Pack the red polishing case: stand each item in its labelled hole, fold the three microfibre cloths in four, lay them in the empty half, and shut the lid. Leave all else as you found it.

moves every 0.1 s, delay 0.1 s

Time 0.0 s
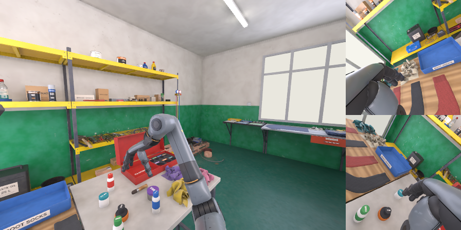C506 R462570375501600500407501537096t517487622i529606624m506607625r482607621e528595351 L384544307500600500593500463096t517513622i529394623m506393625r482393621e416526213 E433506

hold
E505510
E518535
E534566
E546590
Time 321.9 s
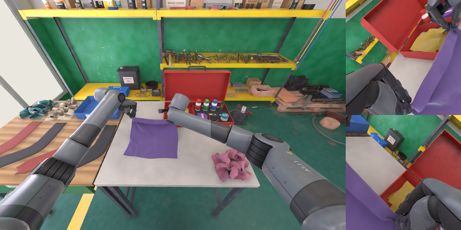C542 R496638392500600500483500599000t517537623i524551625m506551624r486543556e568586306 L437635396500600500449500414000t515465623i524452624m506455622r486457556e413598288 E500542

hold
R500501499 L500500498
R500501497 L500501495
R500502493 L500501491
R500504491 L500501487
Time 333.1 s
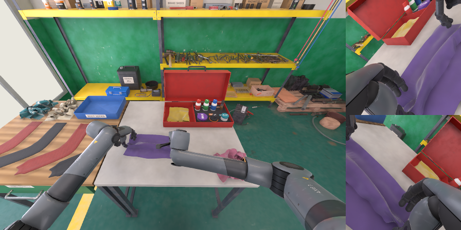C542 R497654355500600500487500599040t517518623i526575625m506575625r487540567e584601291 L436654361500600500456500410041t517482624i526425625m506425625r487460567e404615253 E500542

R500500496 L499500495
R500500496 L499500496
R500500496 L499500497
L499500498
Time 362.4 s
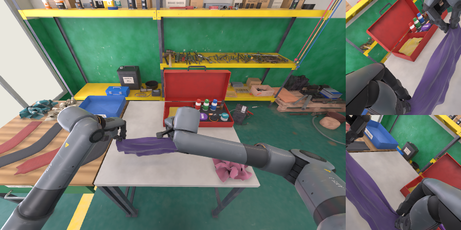C542 R496620344500600500464500593000t517535624i524553626m506550625r486543556e590591295 L441619342500600500461500408000t516463623i524449625m506451625r486458556e402614248 E500542

R501507502500501499500 L499507503
R501510504 L499510504500499500500
R501513506500501500500 L498512506
R502515507500502500500 L498514507500499501500
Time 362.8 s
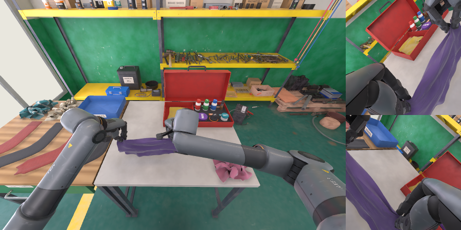C542 R496624346501600500465500594000t517535624i524553626m506550625r486543556e590592295 L440624344500600500462500408000t516463623i524449625m506451625r486458556e402615247 E500542

R502514508500503500500e499502499 L498514509500498501500
R502513510500503500500e499500500 L498512511500497500500
R502511512501503500500 L498510512500497500500
R501510513501503500500 L498510513500497500500
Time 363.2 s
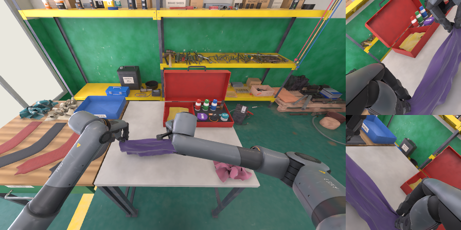C542 R496629350500600500469500595000t517535624i524553626m506551625r486543556e589593294 L440629348500600499465499406000t516463623i524449625m506451625r486458556e404616249 E500542

R502509514500503500500 L498509514500496500500
R502508515500503500500 L499508514500496501500
R502508515500504500500 L499507514501496501500
R501508514500504499500 L498508514501496500500
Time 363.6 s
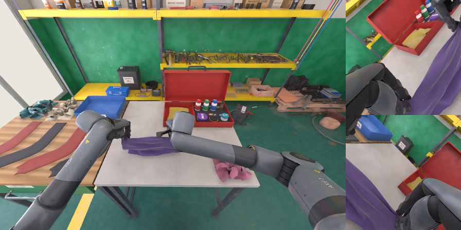C542 R496633356500600500474500596000t517535624i524553626m506551625r486543556e586594295 L440632354500600499471499404000t516463623i524449625m506451625r486458556e406616252 E500542

R501509513500503499500 L498509514500497500500
R502510513501503500500 L498510513500497500500
R502511513501503500500 L499510513501496500500
R502511512500504500500 L499510512501496501500
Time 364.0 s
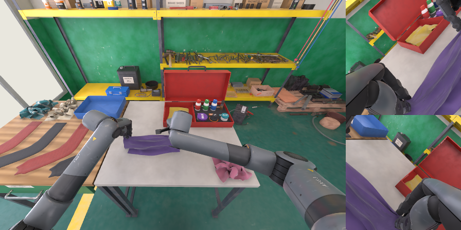C542 R496637361500600500478500597000t516535624i524553626m506551625r486543556e583595296 L440636360501600500476500403000t516462623i524449625m506451625r486458556e408616256 E500542

R502511512500504500500 L498511511500497501500
R501511512 L498511512500497500500
R502511512501503499500 L498511512500497500500
R502512511 L499512511501497501500
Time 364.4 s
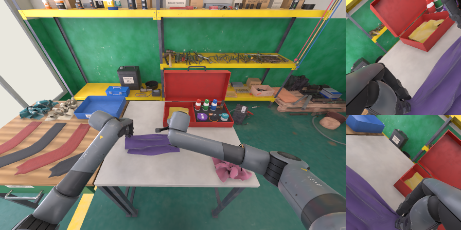C542 R496642366501600500482500598000t516535624i524552626m506551625r486543556e580596297 L440641365500600499480499402000t516462623i524449625m506451625r486458556e410617259 E500542

R502512511500503500500 L499512511501497501500
R502512511500503500500 L498512511500497500500
R501512511500503500500 L498512511500497500500
R502513511500503500500 L498513510
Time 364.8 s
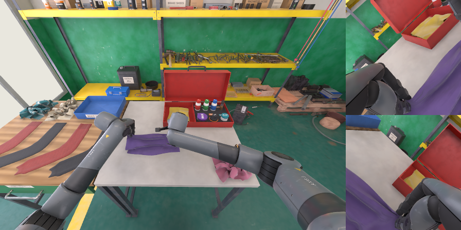C542 R495647371500600499487501599000t516535624i524552626m506551626r486543556e576597298 L440647370500600499485499401000t516462623i524449625m506451625r486458556e413617261 E500542

R502513510501503500500 L499513510501498500500
R502513510e494500503 L499513510501497500500
R502513510500502499500 L499512510500497501500
R502512511500503500500 L498512510500497501500
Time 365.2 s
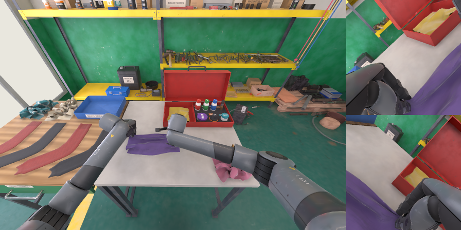C542 R495652375501600500490500599000t516535624i524552625m506551626r486543556e573597299 L440652374500600499488499401000t516462623i524449625m506451625r486458556e415617264 E500542

R502511510500503500500m500480488 L498511510500497500500
R502509508501503499500 L498510508500498500500
R502507505 L498507505
R502504504500501500500t506539481 L499504503501499501500
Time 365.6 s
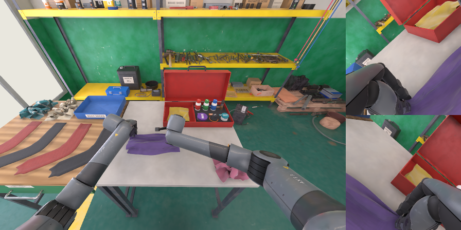C542 R495656378501600500493500600000t516535624i524552625m506550626r486543556e569598299 L439656377500600499491499400000t516462623i524449625m506451625r486458556e417617266 E500542

L499502502
R502501501
hold
hold
Rm500481488 Lt506465482i498520490
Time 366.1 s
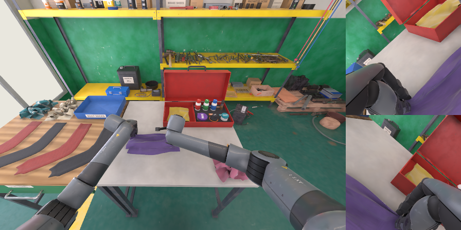C542 R495656379500600500493500600000t516535624i524552625m506550626r486543556e569598299 L439656378500600500492500400000t516462623i524449625m506451625r486458556e417617266 E500542

Rt504528488i499488494m500490492r500499502 Lt504476489i499510495m500509493r500501503
R502500501t501505497i501506499m500509498r500499505 Lt502498498i501493500m500490499r500501505
Rt501488500i502517500m500517500r500498509 Lt501515501i502481500m500481500r500503507
Rt500484500i502518499m500519499r500499508 Lt501519501i502482500m500481500r500502507
Rt500484501i501515500m500515500 Lt500517501i501485499m500485500r500500506
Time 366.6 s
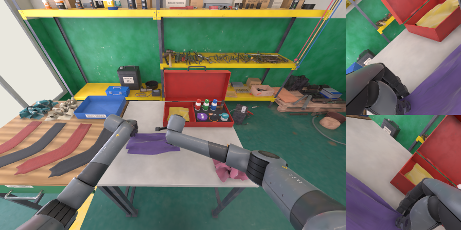C542 R496656379501600500494500600014t517532623i525563625m506563625r487541563e569598299 L439656378499600500492500400014t517468623i525437625m506437625r487460562e417617266 E500542

Rt500493500i501506500m500507500r500500502 Lt500507500i501494499m500494500r500499503
Rt500498500i500501500m500502500 Li500499500
hold
Rm500499500 Lt500499500
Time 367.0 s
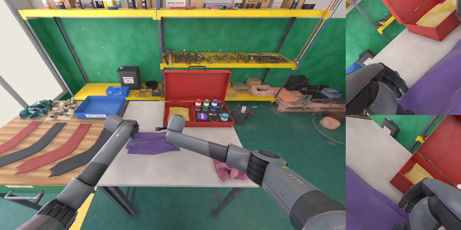C542 R496656379501600500494500600035t517521624i526572625m506572624r487541567e569598299 L439656378499600500492500400034t517479624i526428625m506428625r487460566e417617266 E500542

hold
Rt500501500 L500499501
R500499501
L499499501500499500500
R500499502 L499499501
L500499501
